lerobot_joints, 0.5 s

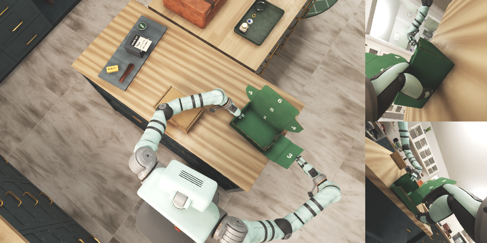R joints 33 46 8 64 146 -104 -57, 536 -360 77, 35 55 -76, 13 78 62, 25, tips 13 21 104, 17 58 105, 4 59 105. L joints 62 34 -51 70 118 -57 -57, 585 26 21, 28 -27 -92, 7 96 -26, 6, tips 10 -31 103, 17 -49 104, 4 -51 104. Torso joints 255. Base. Camera 76 -33 1444, 20 20 -96, 60 -80 -4
{"right_j1.pos": 32.7, "right_j2.pos": 46.4, "right_j3.pos": 8.0, "right_j4.pos": 63.8, "right_j5.pos": 146.1, "right_j6.pos": -104.0, "right_j7.pos": -56.9, "right_grip.pos": 31, "right_thumb_x.pos": 13.0, "right_thumb_y.pos": 20.7, "right_thumb_z.pos": 104.3, "right_index_x.pos": 17.3, "right_index_y.pos": 58.2, "right_index_z.pos": 105.0, "right_middle_x.pos": 3.5, "right_middle_y.pos": 58.5, "right_middle_z.pos": 105.2, "left_j1.pos": 62.5, "left_j2.pos": 33.9, "left_j3.pos": -50.6, "left_j4.pos": 69.8, "left_j5.pos": 117.7, "left_j6.pos": -57.4, "left_j7.pos": -57.4, "left_grip.pos": 7, "left_thumb_x.pos": 10.0, "left_thumb_y.pos": -31.1, "left_thumb_z.pos": 103.0, "left_index_x.pos": 17.5, "left_index_y.pos": -48.5, "left_index_z.pos": 104.2, "left_middle_x.pos": 4.0, "left_middle_y.pos": -50.7, "left_middle_z.pos": 104.4, "t1.pos": 255.3, "forward.pos": 0.0, "left.pos": 0.0, "turn_left.pos": 0.0}

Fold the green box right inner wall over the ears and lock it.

{"right_j1.pos": 32.4, "right_j2.pos": 42.7, "right_j3.pos": 6.7, "right_j4.pos": 64.6, "right_j5.pos": 142.1, "right_j6.pos": -101.0, "right_j7.pos": -58.5, "right_grip.pos": 30, "right_thumb_x.pos": 13.1, "right_thumb_y.pos": 21.6, "right_thumb_z.pos": 104.2, "right_index_x.pos": 17.8, "right_index_y.pos": 58.1, "right_index_z.pos": 105.0, "right_middle_x.pos": 3.5, "right_middle_y.pos": 57.3, "right_middle_z.pos": 105.2, "left_j1.pos": 62.0, "left_j2.pos": 33.3, "left_j3.pos": -50.6, "left_j4.pos": 69.1, "left_j5.pos": 117.3, "left_j6.pos": -57.1, "left_j7.pos": -58.6, "left_grip.pos": 0, "left_thumb_x.pos": 14.1, "left_thumb_y.pos": -38.9, "left_thumb_z.pos": 100.7, "left_index_x.pos": 17.0, "left_index_y.pos": -44.5, "left_index_z.pos": 102.4, "left_middle_x.pos": 3.2, "left_middle_y.pos": -48.3, "left_middle_z.pos": 103.6, "t1.pos": 254.9, "forward.pos": 0.1, "left.pos": -0.1, "turn_left.pos": 0.0}
